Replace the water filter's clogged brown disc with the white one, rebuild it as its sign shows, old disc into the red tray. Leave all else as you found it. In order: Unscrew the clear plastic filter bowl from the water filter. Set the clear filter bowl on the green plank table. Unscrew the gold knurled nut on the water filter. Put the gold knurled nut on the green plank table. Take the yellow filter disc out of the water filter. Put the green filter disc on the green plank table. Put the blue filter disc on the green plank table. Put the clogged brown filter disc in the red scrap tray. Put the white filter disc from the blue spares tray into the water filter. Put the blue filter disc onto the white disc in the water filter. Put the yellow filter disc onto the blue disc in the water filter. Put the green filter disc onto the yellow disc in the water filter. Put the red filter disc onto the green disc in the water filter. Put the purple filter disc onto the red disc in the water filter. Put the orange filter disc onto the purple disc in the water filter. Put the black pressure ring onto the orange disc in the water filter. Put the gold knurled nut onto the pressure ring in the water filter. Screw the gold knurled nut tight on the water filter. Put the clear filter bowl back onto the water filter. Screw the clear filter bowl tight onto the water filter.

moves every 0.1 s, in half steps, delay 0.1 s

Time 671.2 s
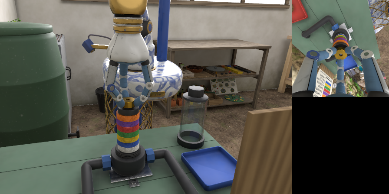C521 R494545366500600500582500557025t500480646i519510646m482511646e478445437

R502498499499612498500
R502498499499612498500
R502498499500614500500
R503498501498612501500
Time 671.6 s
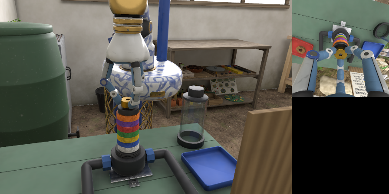C521 R494545366500600500597500476025t500480646i519510646m482511646e484444437

R502498499498614501500i470486481m527483481
R503496498500614500500
R503496498499612498500
R502498499497612499500
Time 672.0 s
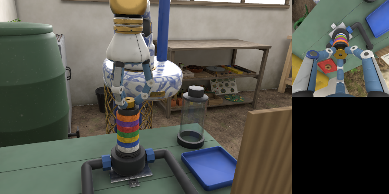C521 R494545366500600500546500411025t500480646i518510646m482510646e489443437

R502498499498612501500
R502496499498612501500
R502496499498614501500
R502498499500612500500
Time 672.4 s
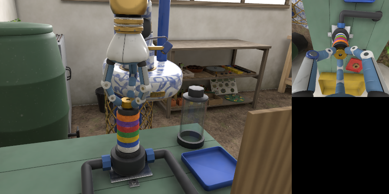C521 R494545366500600500463500407025t500480646i518511646m481510646e495442437

R502496499500612500500
R502496499498614501500
R502498499498614501500m530484480
R500496500498612501500
